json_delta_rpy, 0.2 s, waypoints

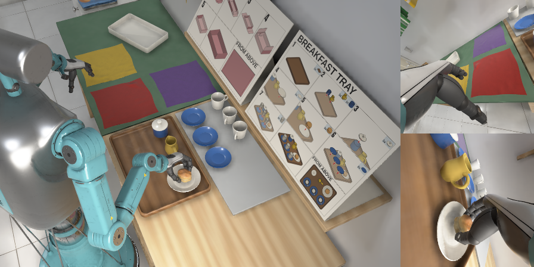R 365 -329 42, 11 -41 -91, 99 2 10, 42, tips 15 16 124, 21 73 126, 4 74 125. L 413 219 201, 0 0 -100, -100 0 0, 96, tips 15 12 123, 21 -106 124, 4 -106 125. Base. Camera -337 -915 1392, 52 37 -77, 57 -82 -1

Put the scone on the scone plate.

{"right": {"position": {"x": -2.1, "y": 1.6, "z": -4.0}, "rotation": {"roll": 0.1, "pitch": 0.2, "yaw": -0.7}, "grip": 0.28, "thumb": {"thumb_x": 0.5, "thumb_y": 4.3, "thumb_z": -0.5}, "index": {"index_x": -1.0, "index_y": -2.0, "index_z": -1.0}, "middle": {"middle_x": 0.0, "middle_y": -4.0, "middle_z": -1.0}}, "left": {"position": {"x": 0.0, "y": 0.1, "z": 0.0}}, "base": {"forward": -0.4, "left": -0.2, "turn_left": 0.0}}
